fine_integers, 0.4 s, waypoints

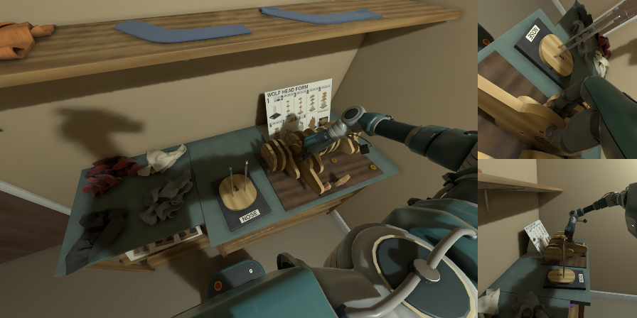R 414 -449 167, 21 0 -98, -1 100 0, 11, tips 15 33 124, 23 59 126, 6 59 125, -10 42 56, -22 42 51. Base. Head -20 53. Camera 121 -32 718, 56 -20 -80, -34 -94 0
41442,-44946,16748,-142,29312,-19,1073,1457,3326,12421,2347,5880,12565,579,5917,12544,-1049,4214,5602,-2188,4151,5107,0,0,0,-3512,9303

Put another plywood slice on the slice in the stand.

40647,-44845,15864,-147,29337,17,1165,1456,3206,12424,2350,5994,12569,585,6027,12550,-1072,4236,5583,-2140,4152,5094,3,5,0,-3496,9289
